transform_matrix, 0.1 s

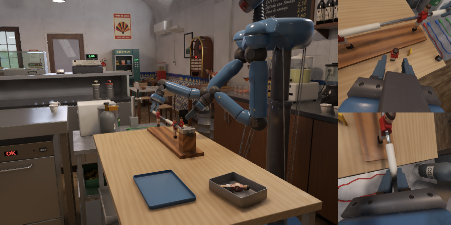R 698 -163 119, 27 50 -82, 79 37 48, 18. L 445 49 125, 72 -5 -69, -7 -100 0, 44. Base. Camera 389 1727 483, 10 -98 -19, -99 -10 -2
right matrix: -0.552 0.790 0.266 0.698 0.779 0.375 0.503 -0.163 0.298 0.485 -0.822 0.119; gripper: 0.018
left matrix: 0.686 -0.075 0.724 0.445 -0.054 -0.997 -0.052 0.049 0.725 -0.004 -0.688 0.125; gripper: 0.044
base: 0.000 0.000 0.000

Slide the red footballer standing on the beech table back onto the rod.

right matrix: -0.551 0.791 0.266 0.693 0.781 0.375 0.499 -0.150 0.295 0.483 -0.824 0.118; gripper: 0.000
left matrix: 0.685 -0.076 0.725 0.462 -0.056 -0.997 -0.052 0.049 0.727 -0.005 -0.687 0.109
